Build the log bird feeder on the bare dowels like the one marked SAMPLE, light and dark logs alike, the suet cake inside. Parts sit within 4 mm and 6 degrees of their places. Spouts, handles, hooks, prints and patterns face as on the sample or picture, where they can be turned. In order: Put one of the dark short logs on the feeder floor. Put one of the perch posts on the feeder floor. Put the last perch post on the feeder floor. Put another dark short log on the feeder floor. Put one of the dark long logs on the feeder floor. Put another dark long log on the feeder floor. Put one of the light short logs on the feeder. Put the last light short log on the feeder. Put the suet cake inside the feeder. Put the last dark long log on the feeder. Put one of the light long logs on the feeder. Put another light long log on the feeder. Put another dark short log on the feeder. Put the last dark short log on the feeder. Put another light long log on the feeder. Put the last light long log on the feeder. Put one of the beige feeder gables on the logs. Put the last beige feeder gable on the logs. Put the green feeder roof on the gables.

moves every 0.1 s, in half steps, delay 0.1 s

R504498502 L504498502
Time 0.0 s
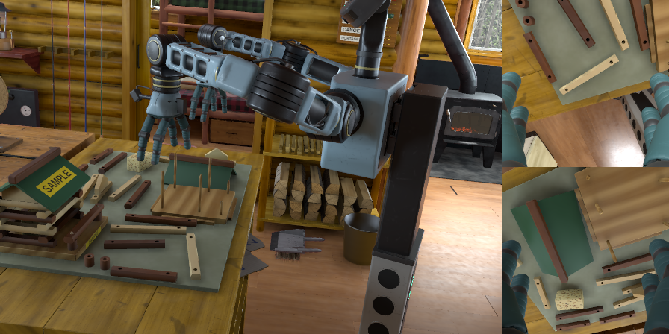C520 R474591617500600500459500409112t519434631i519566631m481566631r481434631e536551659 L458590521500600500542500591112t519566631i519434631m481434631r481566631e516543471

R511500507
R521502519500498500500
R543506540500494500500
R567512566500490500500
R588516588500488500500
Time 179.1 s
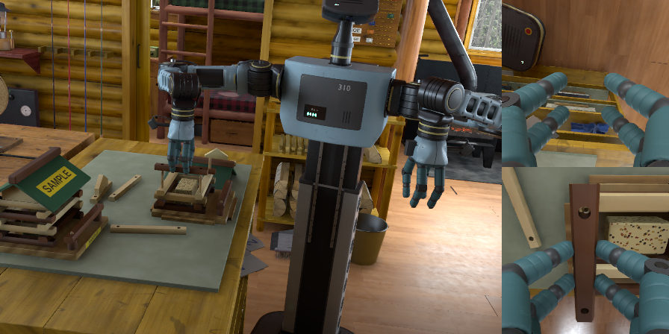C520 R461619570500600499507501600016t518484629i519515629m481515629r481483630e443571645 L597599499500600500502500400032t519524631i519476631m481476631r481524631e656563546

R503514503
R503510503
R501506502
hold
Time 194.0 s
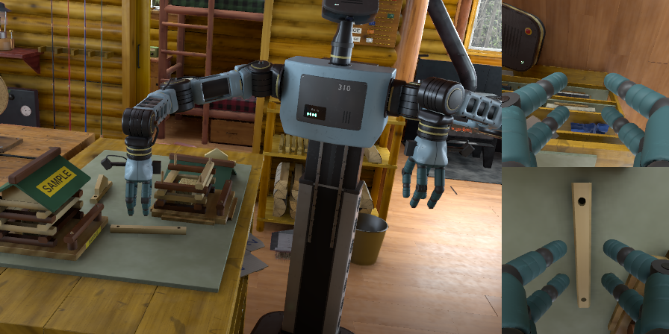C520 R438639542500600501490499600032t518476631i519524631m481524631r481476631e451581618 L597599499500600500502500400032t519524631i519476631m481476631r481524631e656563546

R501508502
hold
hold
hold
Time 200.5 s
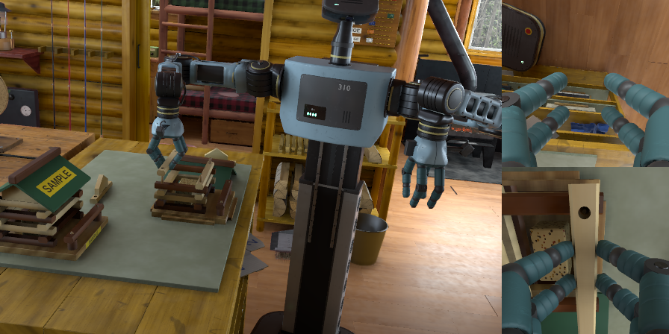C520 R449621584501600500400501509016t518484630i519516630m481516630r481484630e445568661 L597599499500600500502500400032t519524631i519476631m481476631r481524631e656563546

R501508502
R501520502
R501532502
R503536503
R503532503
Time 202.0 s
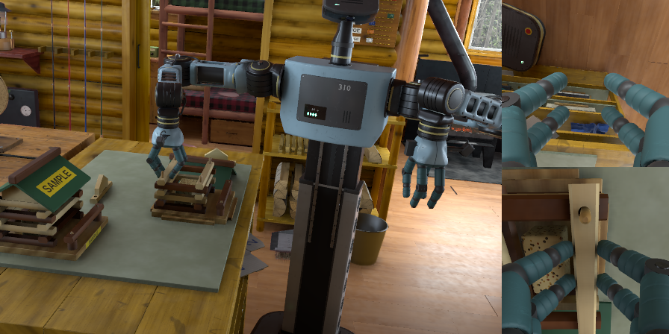C520 R449628584501600500400501508020t518483630i519518630m481519631r481483630e445569661 L597599499500600500502500400032t519524631i519476631m481476631r481524631e656563546

R478454508t500496500
R456448513t500496500i500504500m500504500r500496500
R420456522m500503500r500496500
R391470528500498500500t500498501i500503501r500497501
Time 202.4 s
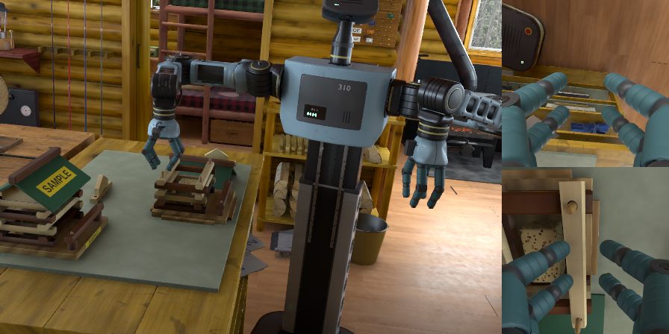C520 R444621585501600500400501509028t518478630i519522630m481522631r481479630e445568662 L597599499500600500502500400032t519524631i519476631m481476631r481524631e656563546

R369486535501496502500t500498501m500502501r500498501
R360498537501496502500r500498501
R357508537501496502500i500501500m500501500
R358518539
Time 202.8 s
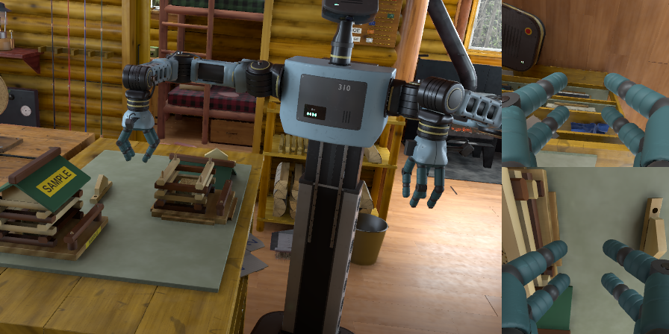C520 R420620591502600501400501507032t518476631i519524631m481524631r481476631e445567664 L597599499500600500502500400032t519524631i519476631m481476631r481524631e656563546

R364530536500496503500
R377540533
R409546525
R444544517
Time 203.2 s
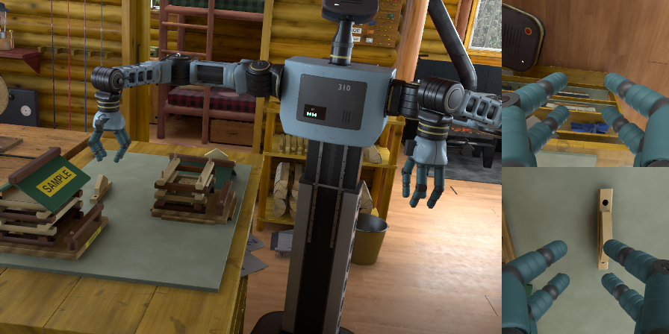C520 R401626596502600500400502505032t518476631i519524631m481524631r481476631e445569660 L597599499500600500502500400032t519524631i519476631m481476631r481524631e656563546

R474532509
hold
hold
hold
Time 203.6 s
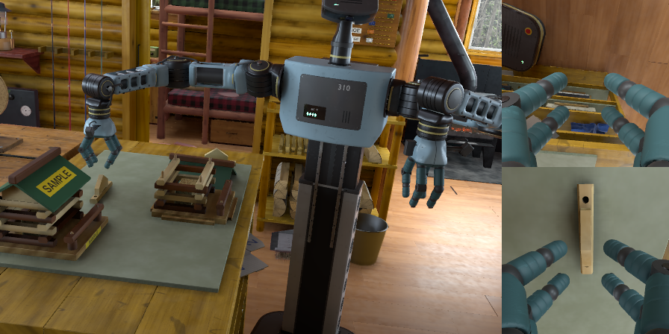C520 R399629597501600500400501505032t518476631i519524631m481524631r481476631e444570658 L597599499500600500502500400032t519524631i519476631m481476631r481524631e656563546

hold
R501512502
R503530500500498500500
R503562500
R503590500
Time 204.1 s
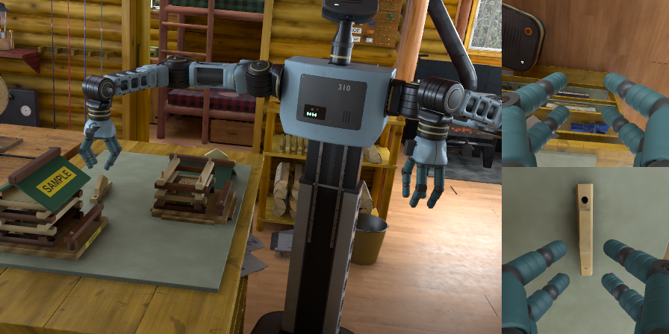C520 R399632597500600501400500505032t518476631i519524631m481524631r481476631e444571658 L597599499500600500502500400032t519524631i519476631m481476631r481524631e656563546

R504600502
R504594502
R503572503
R503550503
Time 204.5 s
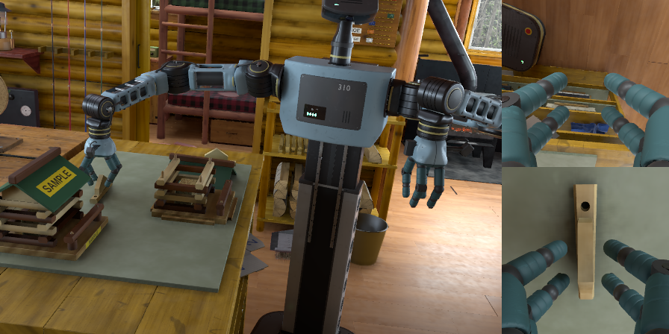C520 R399648597501600501400501504032t518476631i519524631m481524631r481476631e444574656 L597599499500600500502500400032t519524631i519476631m481476631r481524631e656563546

R503526503
hold
hold
R503500500
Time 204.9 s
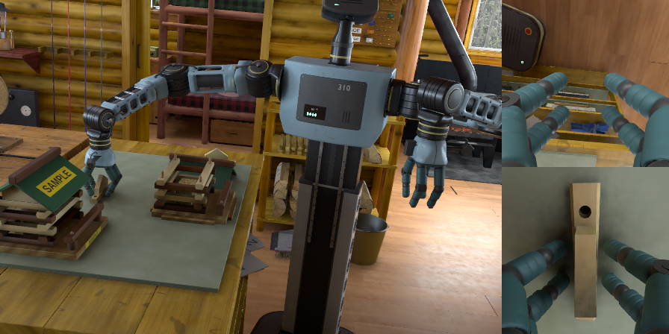C520 R399651597500600501400500504032t518476631i519524631m481524631r481476631e444575655 L597599499500600500502500400032t519524631i519476631m481476631r481524631e656563546

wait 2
Rt500511500i500489500m500489500r500511500
R503502500t500506499i500492498m500492498r500509498
Rt500512496i500482494m500482494r500519493
Rt500516493i500476489m500476489r500525488
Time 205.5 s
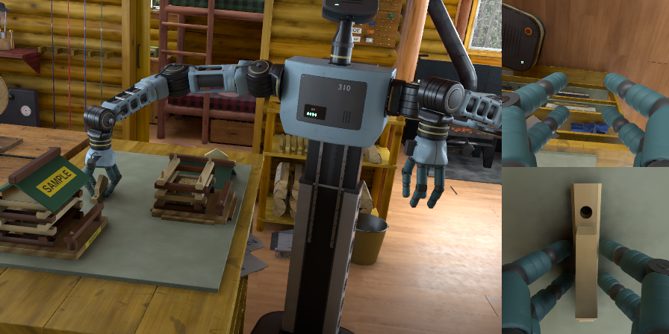C520 R399651597501600500400500504019t518482630i519517630m481517630r481483630e444575655 L597599499500600500502500400032t519524631i519476631m481476631r481524631e656563546

Ri500478491m500478491r500523490
R500498503
R500490503m500479491
R501478502
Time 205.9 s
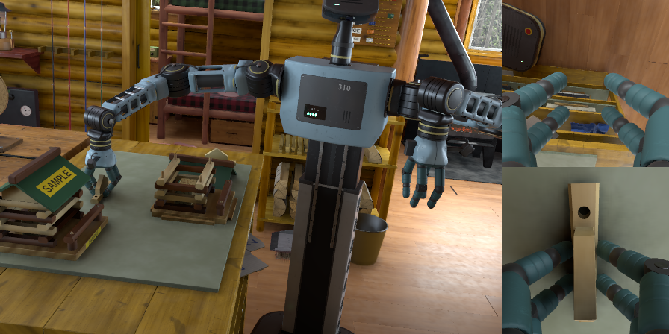C520 R399651597500600501400500504016t518484630i519516630m481516630r481484630e444575655 L597599499500600500502500400032t519524631i519476631m481476631r481524631e656563546

R507450499498504501500
R517422496498510501500
R534406491500524500500
R550404482500536500500
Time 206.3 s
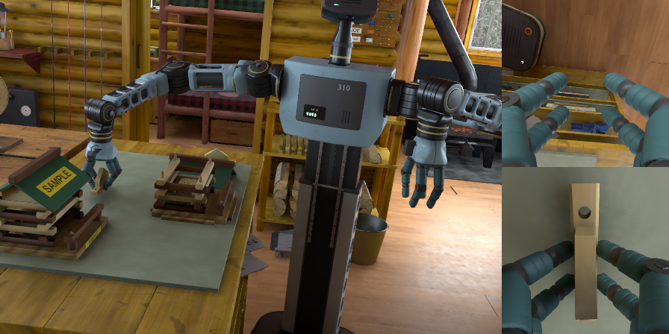C520 R401642596500600500400500509016t518484630i519516630m481516630r481484630e444572658 L597599499500600500502500400032t519524631i519476631m481476631r481524631e656563546

R562414475500546500500
R568426473500550500500
R571438473500552500500
R571446473502552499500
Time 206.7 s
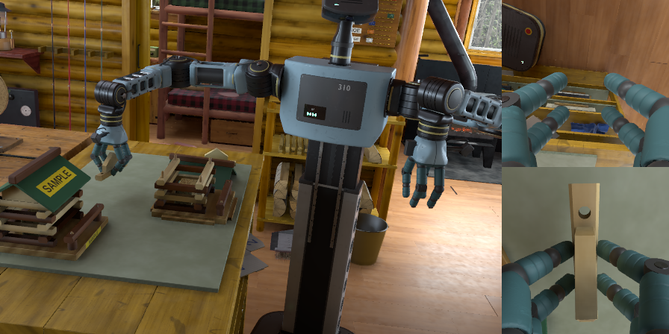C520 R411630592499600500406499534016t518484630i519516630m481516630r481484630e445570661 L597599499500600500502500400032t519524631i519476631m481476631r481524631e656563546

R571452473502552499500
R571458473499552498500
R571462473499552498500
R571464473499552498500
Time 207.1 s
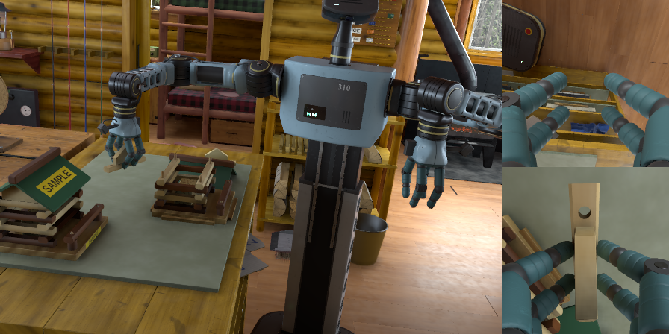C520 R421623587500600500419500559016t518484630i519516630m481516630r481484630e445569660 L597599499500600500502500400032t519524631i519476631m481476631r481524631e656563546

R571468473500552500500
R571470473500552500500
R571472473500552500500
R569474474499552498500
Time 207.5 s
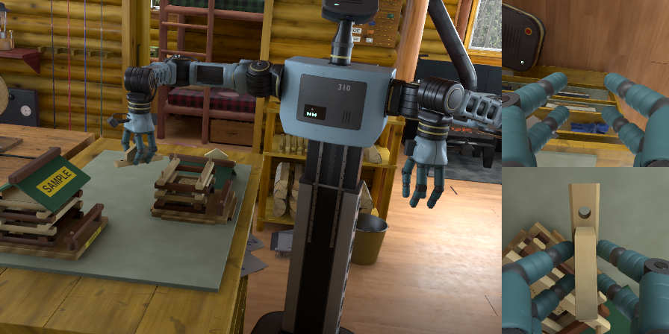C520 R432618582499600500438500579016t518484630i519516630m481516630r481484630e444570658 L597599499500600500502500400032t519524631i519476631m481476631r481524631e656563546

R569476474499552498500
R569478474499552498500
R571480473500552500500
R571484473500552500500
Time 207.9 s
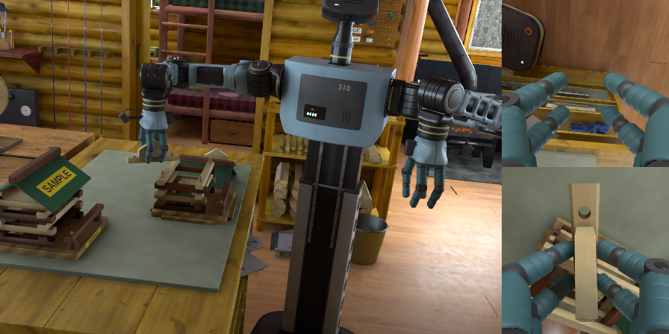C520 R444614577499600500466500594016t518484630i519516630m481516630r481484630e444571654 L597599499500600500502500400032t519524631i519476631m481476631r481524631e656563546

R571486473500552500500e497506458
R569490474500552500500
R568494475500552500500t501513495m500478490
R563502476499548498500
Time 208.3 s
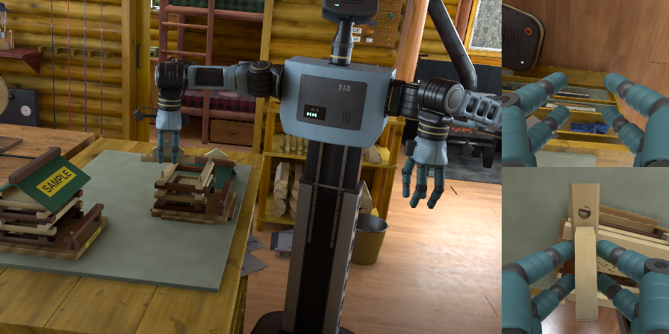C520 R454613573499600500490500600016t518484630i519516630m481516630r481484630e443572648 L597599499500600500502500400032t519524631i519476631m481476631r481524631e656563546

R550514482499538498500
R534522488499524498500
R519520495
hold
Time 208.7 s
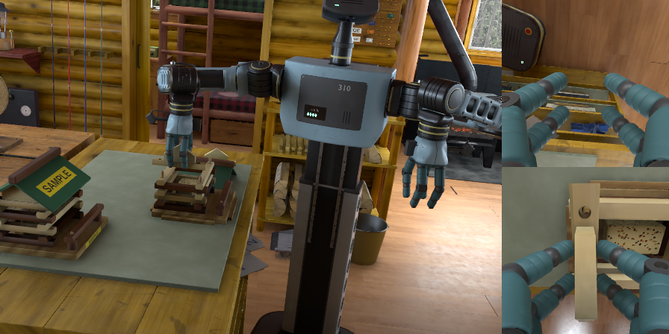C520 R460616570499600500507500600016t519484630i519516630m481516630r481484630e444573644 L597599499500600500502500400032t519524631i519476631m481476631r481524631e656563546

hold
hold
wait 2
R503502503502502499500
R504508502
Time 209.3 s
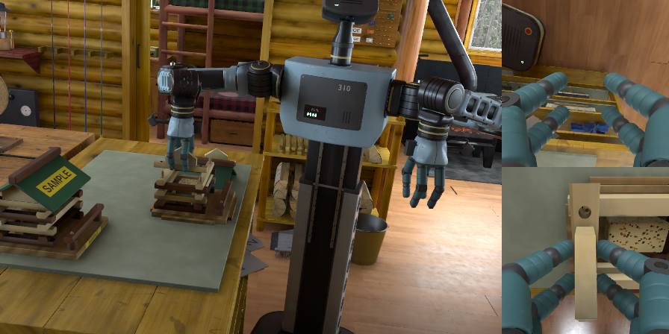C520 R460617570500600500508500600016t519484630i519516630m481516630r481484630e444574644 L597599499500600500502500400032t519524631i519476631m481476631r481524631e656563546

R504512502
R504514502500502500500
R503514503
R503514503
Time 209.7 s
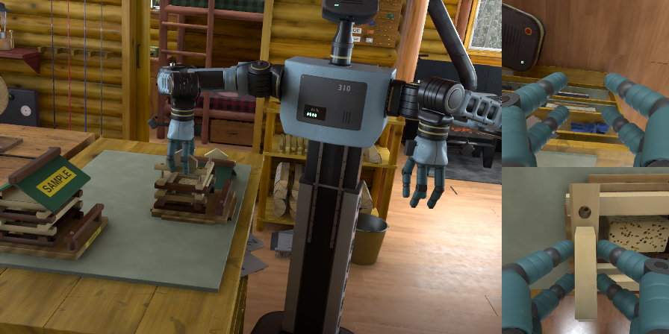C520 R461619570500600500509500600016t519484630i519516630m481516630r481484630e444574644 L597599499500600500502500400032t519524631i519476631m481476631r481524631e656563546

R503514503
R501514502
R501514502
R501514502
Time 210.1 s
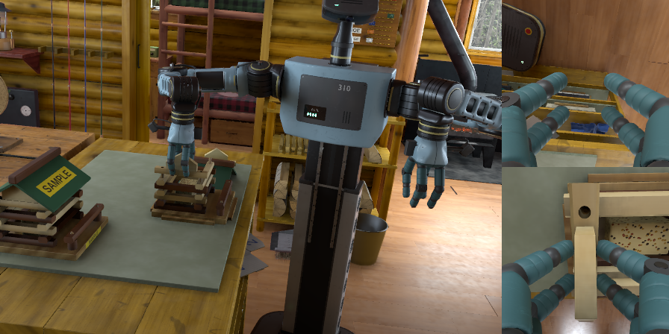C520 R461621570500600500509500600016t519484630i519516630m481516630r481484630e444575644 L597599499500600500502500400032t519524631i519476631m481476631r481524631e656563546

R501514502
R501514502
R501514502
R501512502t499513496i501478490
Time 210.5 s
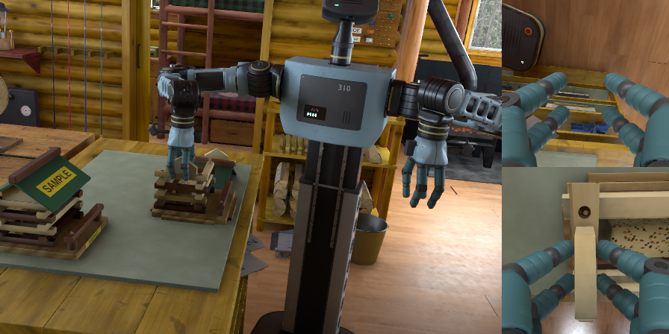C520 R461624570500600500509500600016t519484630i519516630m481516630r481484630e444575645 L597599499500600500502500400032t519524631i519476631m481476631r481524631e656563546

hold
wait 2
R500500503t500508497i500485494m500485494r500515494
R500496503t500502499i500497499m500496499r500503499
R501484502t500498500i500502500m500502500r500498500
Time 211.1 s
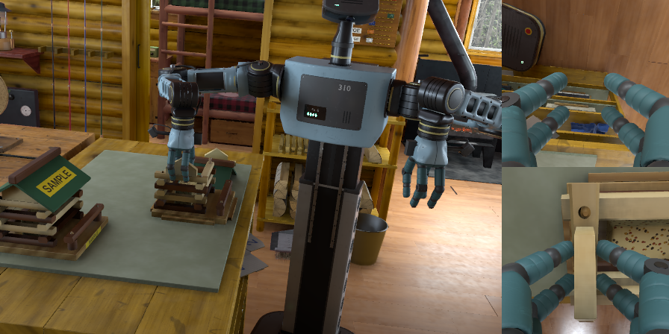C520 R461624570500600500509500600017t518484630i519516630m481516630r481484630e444575645 L597599499500600500502500400032t519524631i519476631m481476631r481524631e656563546

R501464502t500497500i500504500m500504500r500497500
R501432504t500495500i500505500m500505500r500495500
R500406510500496500500t500495500i500505500m500505500r500495500
R497402528500486500500i500504501m500504501r500496501
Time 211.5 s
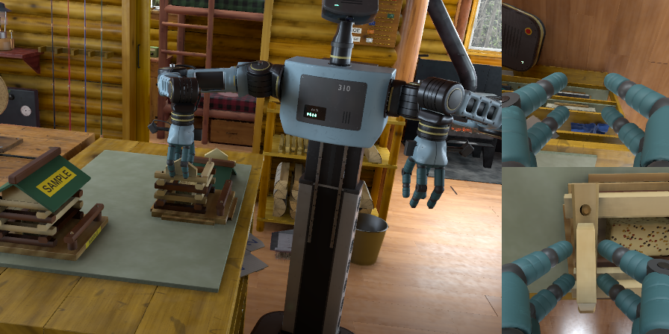C520 R461618570500600500509500600025t518479630i519521630m481521630r481480631e444574644 L597599499500600500502500400032t519524631i519476631m481476631r481524631e656563546

R493416552500472500500t501498501r500497501
R488440574500460500500
R486462590500452500500i500501500m500501500r500499500
R483480596502448499500
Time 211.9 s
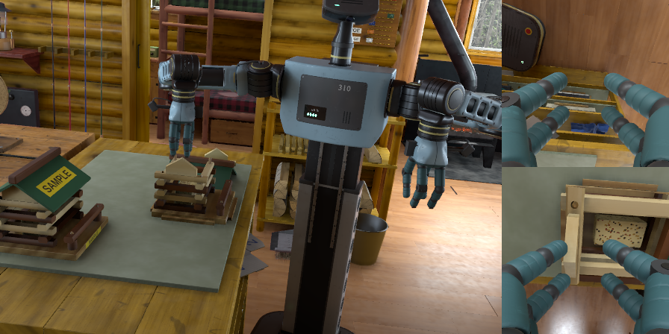C520 R459605578500600499494501600031t519476631i519524631m481524631r481476631e444569653 L597599499500600500502500400032t519524631i519476631m481476631r481524631e656563546

R483492599502448499500
R484502601502446499500
R486512600500446500500
R488524598500448500500
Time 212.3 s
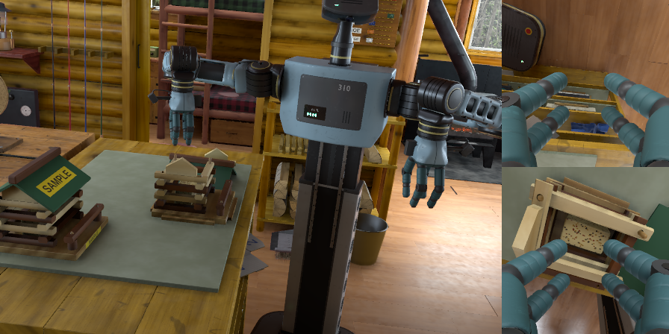C520 R457604593500600499466501594032t519476631i519524631m481524631r481476631e448564670 L597599499500600500502500400032t519524631i519476631m481476631r481524631e656563546

R487534591500452500500
R490540570502464499500
R494542546503476500500
R498530523
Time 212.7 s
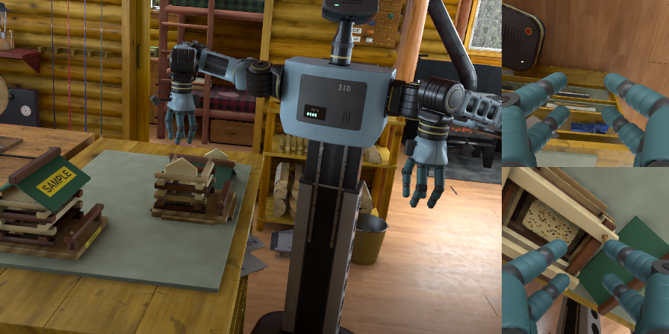C520 R455609606501600499445501583032t519476631i519524631m481524631r481476631e455558684 L597599500500600500502500400032t519524631i519476631m481476631r481524631e656563546

R500518510
R501506504500498500500
hold
hold
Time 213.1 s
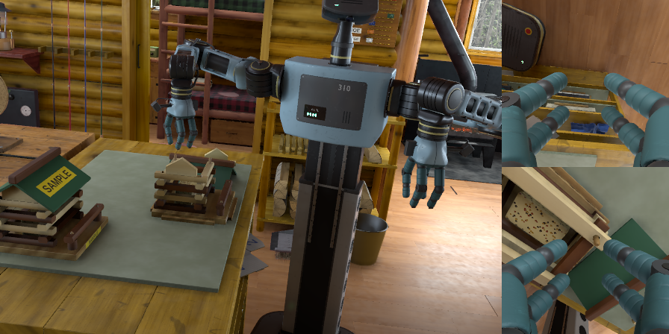C520 R455613608500600500441500581032t519476631i519524631m481524631r481476631e456558685 L597599499500600500502500400032t519524631i519476631m481476631r481524631e656563546

hold
B500500499
B498502493
B494504480
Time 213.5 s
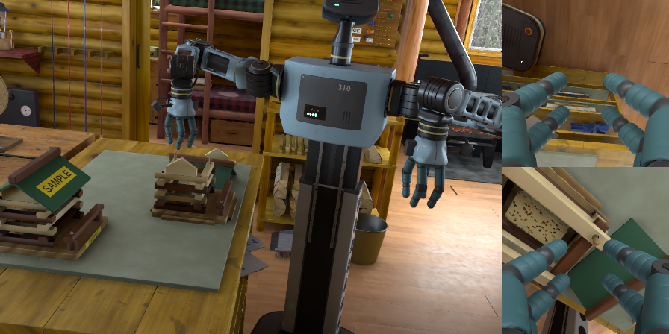C520 R455612608500600500442500581032t519476631i519524631m481524631r481476631e456558686 L597599499500600500502500400032t519524631i519476631m481476631r481524631e655563545

B489508465
B485511451
B483513441
B481515433
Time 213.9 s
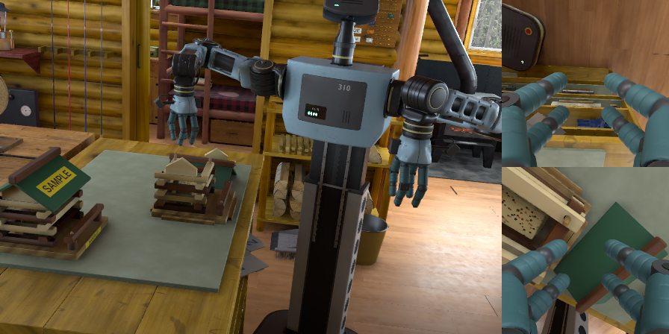C520 R456613625500600500451500587032t519476631i519524631m481524631r481476631e469558705 L585599501500600500490500400032t519524631i519476631m481476631r481524631e648563539

B479516428
B478517425
B479516427
B481515432
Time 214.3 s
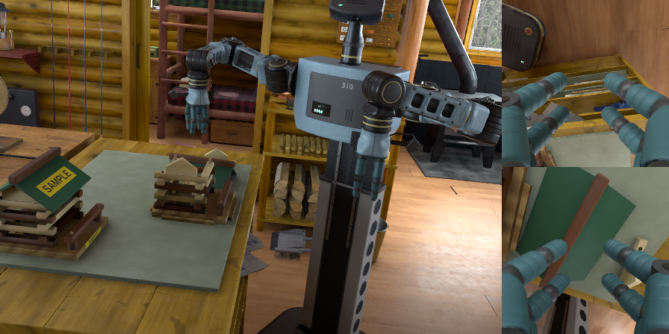C520 R465613656501600500471500596032t519476631i519524631m481524631r481476631e495558731 L564599507500600500469500405032t519524631i519476631m481476631r481524631e633563531

B483514440
B485512450
B489508462
B493504476
